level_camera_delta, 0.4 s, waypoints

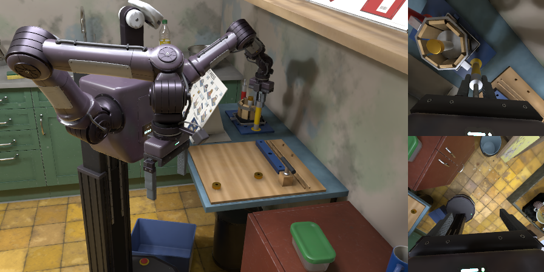R -60 498 735, 0 100 0, -50 0 -87, 110. L 299 692 1710, 0 100 0, 77 0 -63, 25. Base. Camera 842, 2 46 89, 100 -5 0

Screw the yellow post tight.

R500500499500500500500 L500500499501603499489 B500500500
